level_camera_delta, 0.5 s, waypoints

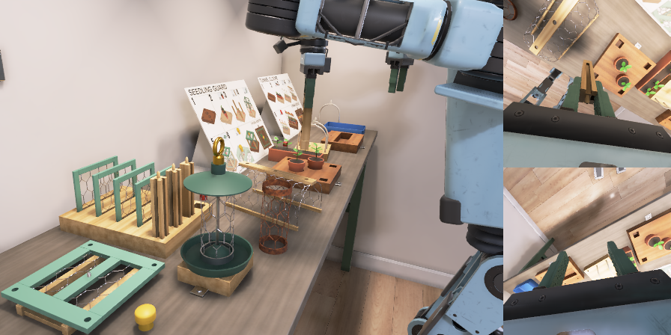R 474 103 1178, 0 100 1, -64 1 -77, 66. L 150 126 921, 0 100 -1, 5 1 100, 22. Base. Camera 1225, 1 32 95, 100 -4 0

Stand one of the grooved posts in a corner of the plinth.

R501500501500499500500 L570550540501537500479 B500500500
